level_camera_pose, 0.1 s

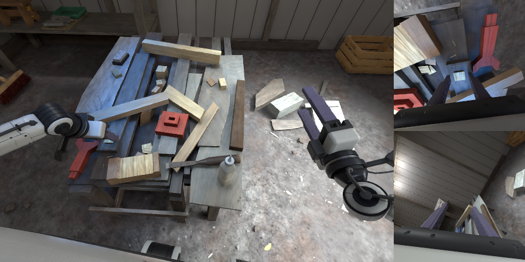R 292 352 370, -6 0 100, 27 96 2, 75. L -335 570 412, 2 90 43, -100 0 6, 55. Base. Head 10 52. Camera 1045, 0 79 62, 100 0 0
R573588342494500600527596502075 L416642353502590543400500506055 B500500500 E500500

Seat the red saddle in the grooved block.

L417634352502590543400500506055
